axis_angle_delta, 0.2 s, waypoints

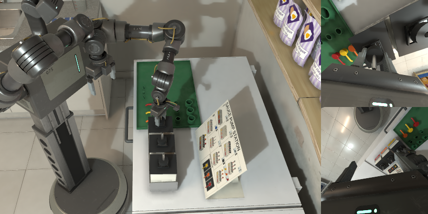R 313 48 543, 0 0 -100, 0 100 0, 110. L 454 262 196, 1 0 -100, -1 -100 0, 44. Base. Camera 1050 -587 1434, -39 55 -74, 82 58 0

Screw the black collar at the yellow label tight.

right position: 0.0 0.0 0.0
left position: 0.0 0.1 0.0; rotation: 0.01 -0.01 -1.00 28.5; gripper: 4.0
base: 0.0 0.0 0.0
